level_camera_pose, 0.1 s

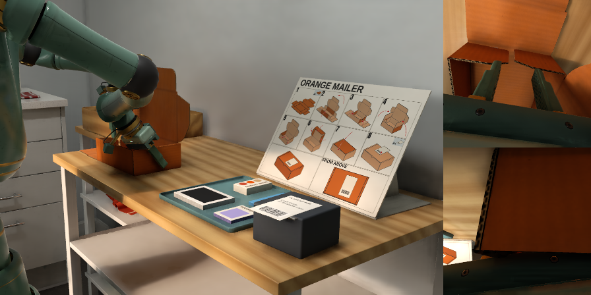R -174 350 1366, 54 80 24, -62 18 76, 20. L -314 297 1542, 5 100 3, 80 -6 59, 45. Base. Camera 375, 0 22 98, 100 0 0
R456587591554580524438518576020 L422574636505600503580494559045 B500500500

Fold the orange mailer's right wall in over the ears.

R458591591556579524439520577018 L422576636504600503580495559046
